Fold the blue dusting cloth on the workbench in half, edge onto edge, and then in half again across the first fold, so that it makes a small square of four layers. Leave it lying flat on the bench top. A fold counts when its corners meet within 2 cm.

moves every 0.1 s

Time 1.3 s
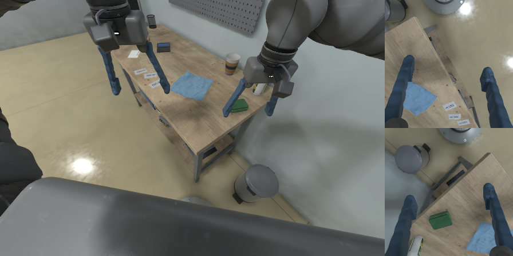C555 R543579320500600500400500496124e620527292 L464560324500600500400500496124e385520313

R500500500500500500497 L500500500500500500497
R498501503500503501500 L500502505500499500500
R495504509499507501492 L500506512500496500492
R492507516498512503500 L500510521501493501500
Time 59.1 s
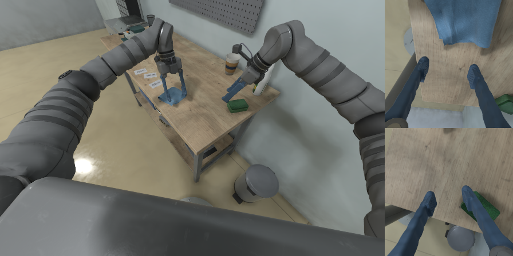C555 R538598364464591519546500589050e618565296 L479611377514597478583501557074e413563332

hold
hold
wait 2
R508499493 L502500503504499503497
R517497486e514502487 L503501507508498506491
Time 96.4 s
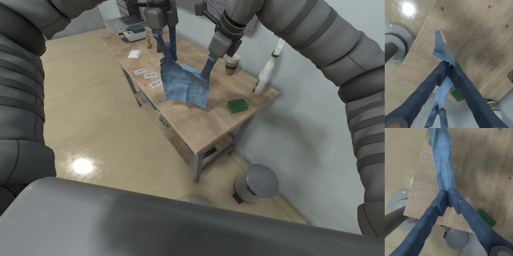C555 R510570360472592529545486588001e598544310 L479565376507599513545485588001e406525327

R515532528505500497500e505522498 L515533528503500499500
R519541536506500497500 L518542535504500498500
R521546540507500496500 L520547540505500498500
R522549543507500496500 L522550543505500498500
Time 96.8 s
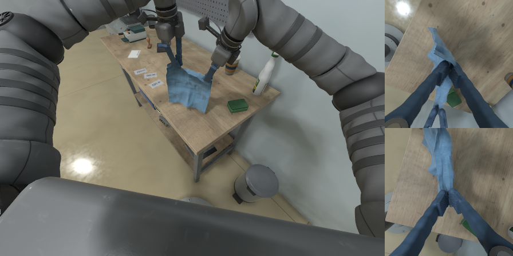C555 R515581369475591533545480587001e600551309 L484576385508598516545482588001e411532331

R523550543508500496500 L523551544506500497500
R523551544508500496500 L523552545506500497500
R523551544508500496500 L523552545506500497500
R523550543508500496500 L523552545506500497500
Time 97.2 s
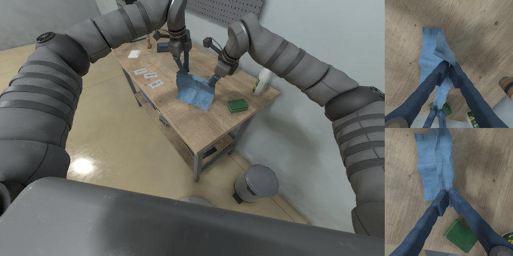C555 R522597383479589540543472586001e600560308 L491592399511597521544476587001e419542335

R521548539507500497500 L522551542506500497500
R516545529 L518549535507500497500
R503533506497500502500e496522497 L505537510507499497500
R490521482489500506500 L491525484507499497500
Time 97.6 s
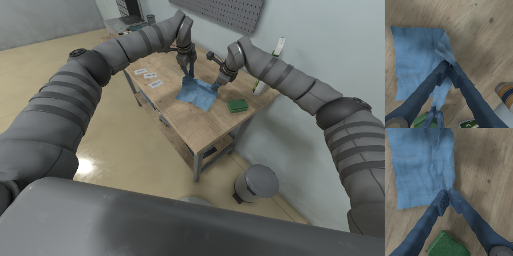C555 R527611392481588544543467584001e600567307 L497607410513596526544471585001e427552336

R482512467484500508500 L479515463509500496500
R481509463483500509500 L476512455511500494500
R484508468484500508500 L478511457511500494500
R487506475487500507500 L482509464510500494500
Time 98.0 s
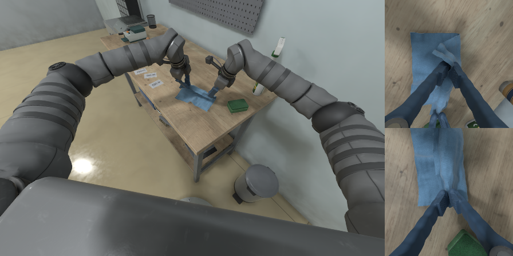C555 R522614383473592529545485588001e599570307 L491612398517591537541459582001e408558331

R492504484 L489506476507500496500
R496503491495500502500 L494503487
hold
hold
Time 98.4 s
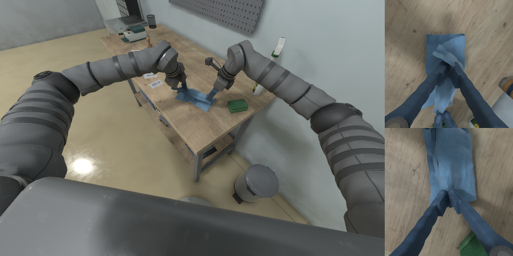C555 R520615379469593522545493589001e599571307 L488613393521588542540453579001e400561327

hold
hold
hold
hold
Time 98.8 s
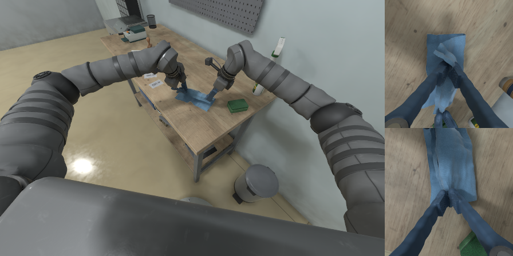C555 R520616378470593522545494589001e599571307 L488613392521588542540453579001e400561327

hold
hold
hold
hold
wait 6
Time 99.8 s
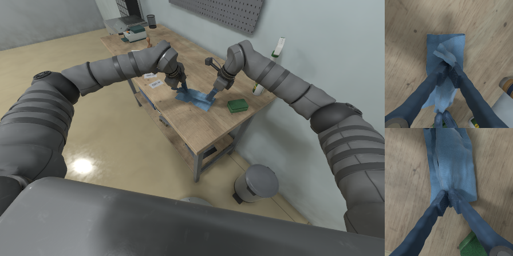C555 R520616378470593522545494589001e599571307 L488613392521588542540453579001e400561327

hold
hold
hold
hold
hold
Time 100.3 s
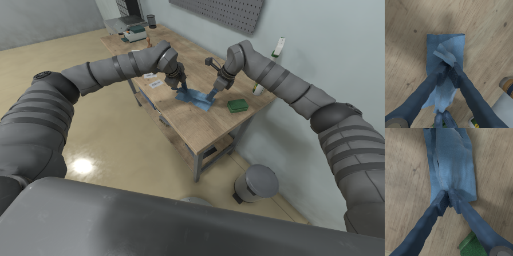C555 R520616378470593522545494589001e599571307 L488613392521588542540453579001e400561327

hold
hold
hold
hold
hold
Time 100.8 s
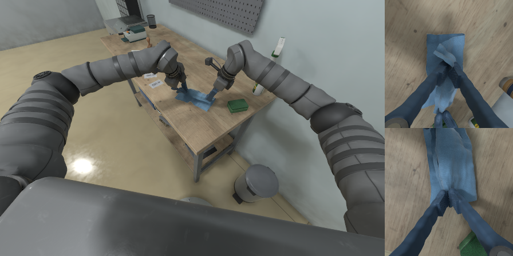C555 R520616378470593522545494589001e599571307 L488613392521588542540453579001e400561327

hold
hold
hold
hold
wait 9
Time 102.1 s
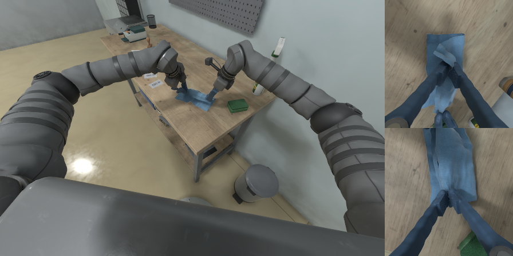C555 R520616378470593522545494589001e599571307 L488613392521588542540453579001e400561327

hold
hold
hold
R498505495498503502500 L497506493501503499500
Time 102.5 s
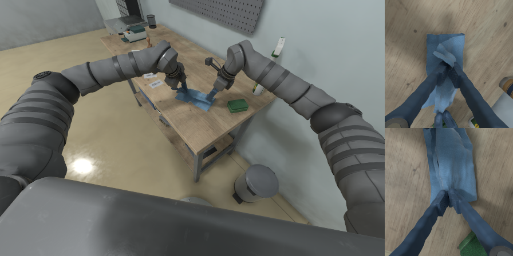C555 R520616378470593522545494589001e599571307 L488613392521588542540453579001e400561327

R496510490496505503500 L494513487502505498500
R495517487495505503500 L493522485502506498500
R495522489496504503500 L494526487502505498500
R497524493497503502500 L496527492
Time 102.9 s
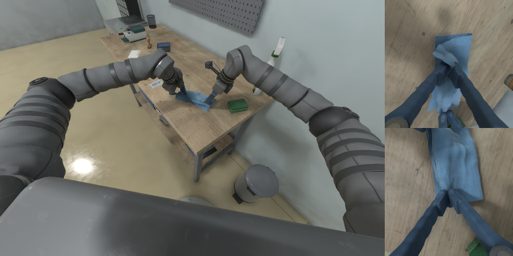C555 R519620375468593520549499587001e599574306 L486618389524587542543451576001e395565324

R498523496 L498524496
R499516498 L499516498
L500509499
hold
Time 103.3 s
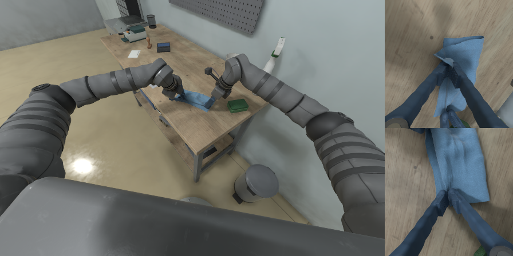C555 R518625374467593519551501586001e599578305 L486624388525587543544450575001e394568323

hold
hold
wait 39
R503489504502500498500 L502493504497504498500
R505478508504500497500 L504484507493508496500
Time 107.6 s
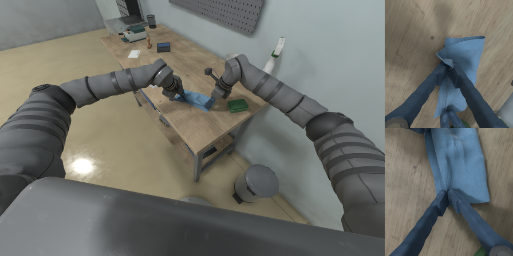C555 R518625374467593519551500586001e599578305 L486625388526587542544451575001e394569323

R509467514507500495500 L507474511490513494500
R512465519509499494500e501479506 L510468514487516492500
R517472528511499493500 L513466518486517491500
R521483536513500492500 L516468523487516491500
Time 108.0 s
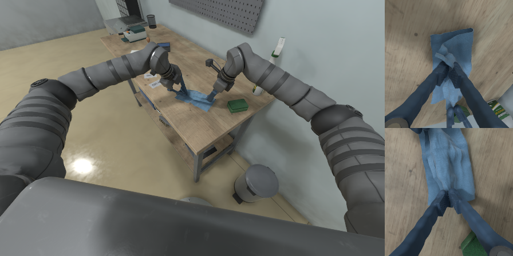C555 R521616380472592527550490586001e599571307 L488616392537589527552457574001e397565325

R523492540514500491500 L521476533489511494500
R522497537514500492500 L526486542492507498500
R514500523509500495500 L530494549494503501500
R504502505502500499500 L528499547496501502500
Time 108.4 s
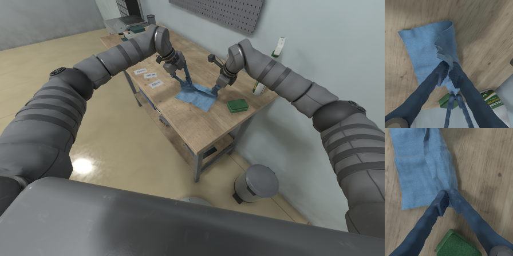C555 R528614391480590539548474584001e599569307 L495610403543589512558462573001e412560332

R492504485495500503500 L514505524500500501500
R483507471490500506500 L496511495504499499500
R478509463487500508500 L481515471507499497500
R477512462487500508500 L474518458509499495500
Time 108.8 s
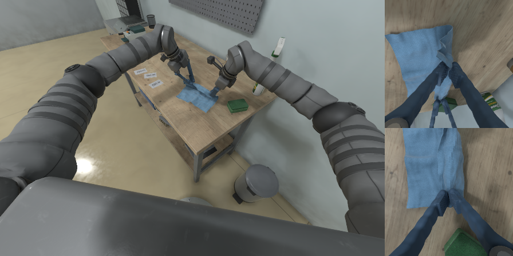C555 R525615386477591534549481585001e599570307 L498612407543590512558462572001e415561333

R481518467487500507500 L474522455510500494500
R484523473489500506500 L475526457510500493500
R489525482492500505500 L481527467509500494500
R494523489494500503500 L488527478506500495500
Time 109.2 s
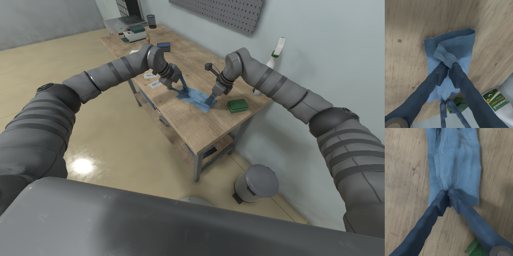C555 R519621376469593522550496587001e599575306 L490620393548584523554450568001e395570323

R498517494 L495519489504501497500
L498512495
R499504499 L499505498
hold
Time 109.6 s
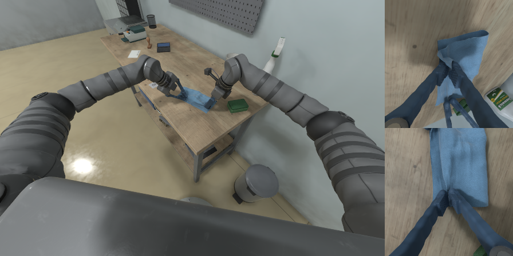C555 R518625374468593519550500587001e599577305 L488625391551582526553447566001e392573320

hold
R500500500
hold
hold
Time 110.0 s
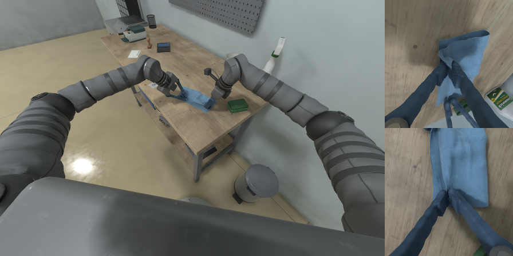C555 R518626374468593519550500587001e599577305 L488625390551582526553447565001e391574320

hold
hold
hold
hold
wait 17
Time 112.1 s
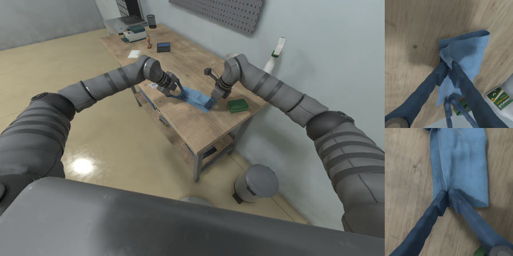C555 R518626374468593519550500587001e599577305 L488625390551582526553447565001e392574320

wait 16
R500499500500500500514 L500499500500500500514
R500498500500500500517 L500498500500500500517
R500496500 L500496500
R500492500500499500515e499499501 L500492500500500500533
R500483500501496498500 L499480501
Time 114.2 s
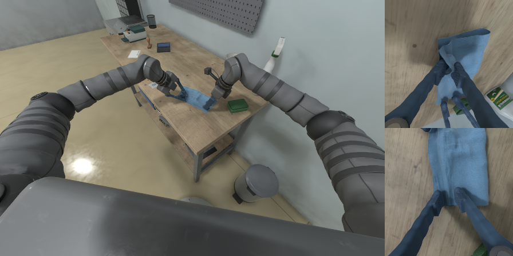C555 R518625374468593519550500587021e599577305 L488624390551582526553447565022e391573320

R500473500501491495500 L495468503500500500518
R499468501502486492500 L484461509
R498469503502482490504 L471461516500500500503
R496479506502479488500 L459465523
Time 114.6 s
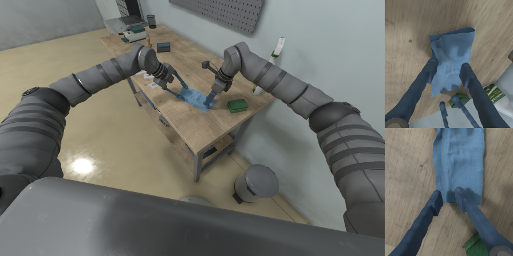C555 R518616375472595517539495592025e597569308 L484614393551582526553446565043e390568320

R493488508502478487500 L453469526500500500503
R492495510502477487500 L449472528
R491498510502477487503 L449474528
R492499511503477487500 L452476527
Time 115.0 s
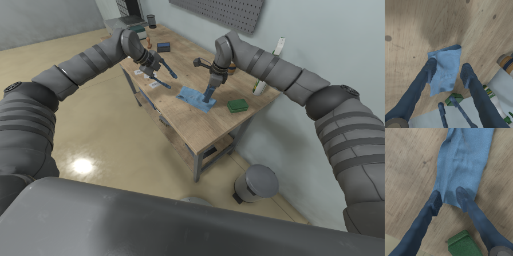C555 R516613377481597513515489598028e589560313 L470605401551582526553447565046e386563318

R492500511503477487500 L456478524500500500503
R492501511503478487500 L464482520
R491500511503478487503 L472486516
R491500511503478487500 L482492510
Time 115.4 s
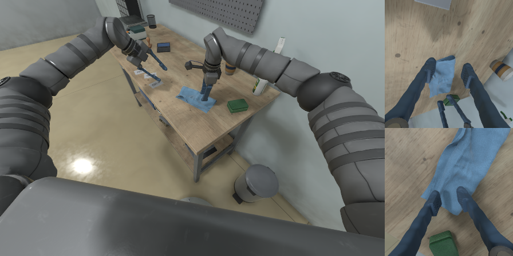C555 R513614381492599513489486598031e580554316 L458599407551582525553447565049e385559318

R491500511503477487500 L490495505
R491500511503477487500 L496498502
R491500511502477487503
R491499512503477487500
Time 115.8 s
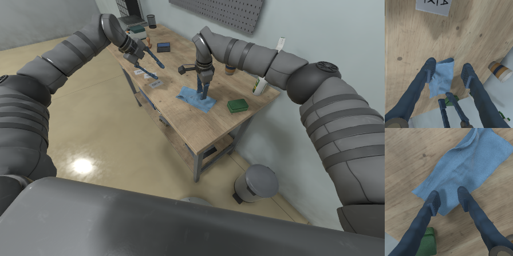C555 R510614384502599515464487592034e571549318 L455597409551582526553447565049e385558318

R491500512503477487500e471493502
R491499512503477487500
R491500512503478487503
R491500512503478487500
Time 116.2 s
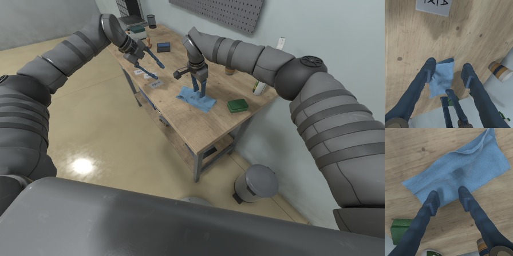C555 R508614388511597519441491580037e562546318 L455597409551582526553447565049e385558318

R491500511503478488500
R492499511502479488500
R493499509502481490500
R495500507501487493500
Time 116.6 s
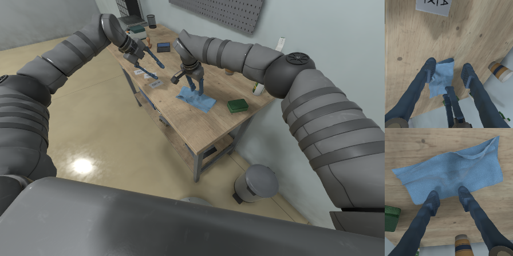C555 R505613391519595525424498565037e554544318 L455597409551582526553447565049e385558318

R497500504501493496500
hold
hold
hold
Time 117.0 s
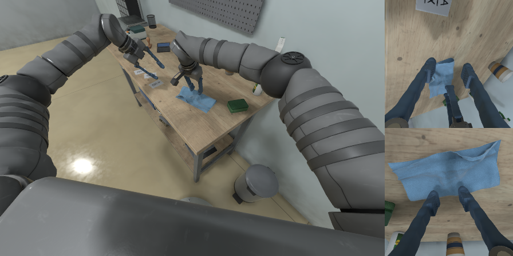C555 R504613392520594527420500560037e553544318 L455597409551582526553447565049e385558318

R498511499
R496522498501499500500
R495531498
R496533498
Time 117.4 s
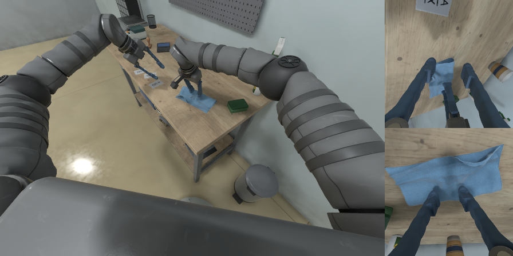C555 R504618392520594528420500559037e552547318 L455597409551582526553447565049e385558318

R498528499
R499522499
R500514500500500500500
hold
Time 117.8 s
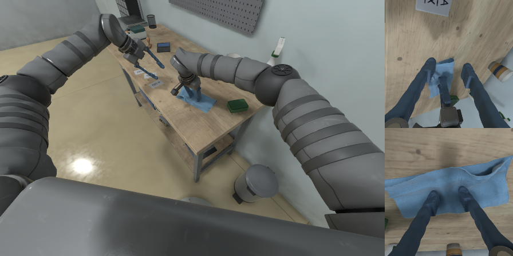C555 R503626391520594528419500559037e551551318 L455597409551582526553447565049e385558318

hold
hold
R500503501499501500493
R499504501499501500490
R498505502499501500490
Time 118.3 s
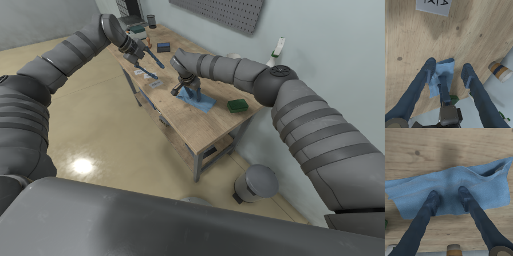C555 R503626391520594528420500559036e550552318 L455597409551582526553447565049e385558319

R498506502
R498505502500500500490
R497506502500500500490
R497506502500500500490
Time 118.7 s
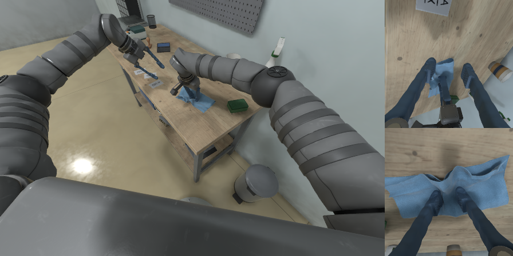C555 R502626392520594527420500560026e549552318 L455597409551582526553447565049e385558319

R498506501
R500505500500500500492
R500505500500500500492
R500505500500500500494
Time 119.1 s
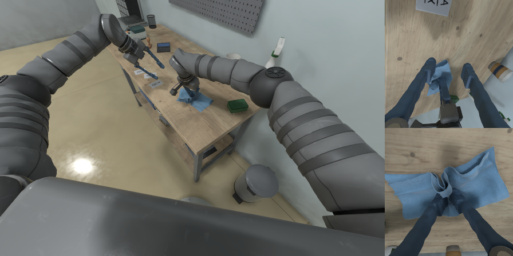C555 R502627392520594527420500560006e548552318 L455597409551582526553447565049e385558319

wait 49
R500500500
hold
hold
hold
hold
hold
hold
hold
R500500500500500500510
hold
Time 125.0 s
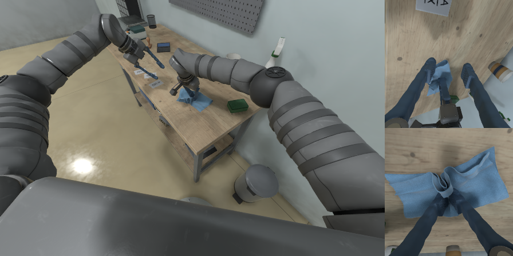C555 R502627392520594527420500560003e548552318 L455597409551582526553447565049e385558318

hold
hold
R500501500500500500487
R500501500
hold
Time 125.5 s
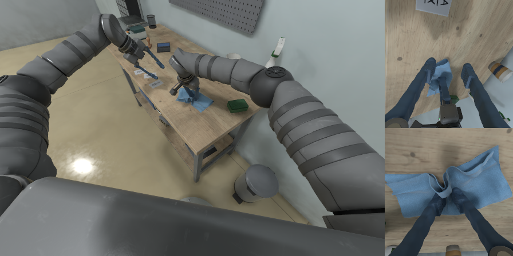C555 R502627392520594527420500560010e548552318 L455597409551582526553447565049e385558318

hold
hold
hold
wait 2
R497492503
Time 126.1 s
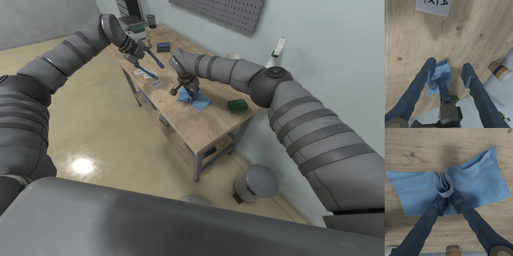C555 R502627392520594527420500560002e548552318 L455597409551582526553447565049e385558318

R495483505501500501500
R491470508
R488460510502500502500
R484453512503499504500
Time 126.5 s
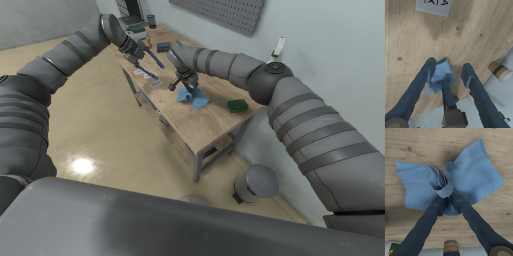C555 R500620394519594528420499560002e546549317 L455597409551582526553447565049e385558318

R481449514505499506500
R481450515506500508500
R481452515507500508500
R483458513506500507500
